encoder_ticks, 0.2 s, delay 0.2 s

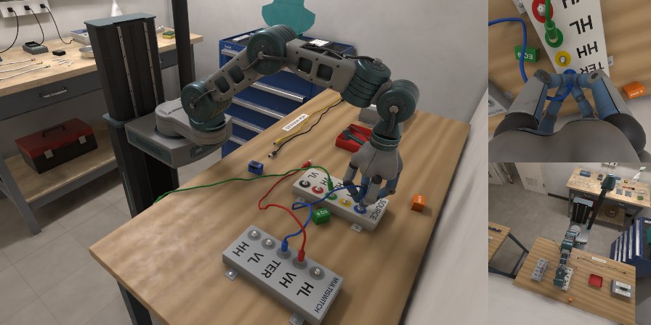R joints 5 -11 42 65 -2 73 -18, 705 36 73, -1 1 -100, 90 43 -1, 7, tips 0 -12 157, 13 0 157, 0 14 157, -13 0 157. Torso joints 583. Base. Camera 817 -604 583, -49 64 -58, 78 62 2
2107,1927,2528,2789,2030,2882,1841,7,0,-12,157,13,0,157,0,14,157,-13,0,157,583,0,0,2048

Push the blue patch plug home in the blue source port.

2106,1927,2546,2792,2030,2867,1841,0,0,25,127,-36,0,106,0,-35,106,37,0,105,582,0,0,2048
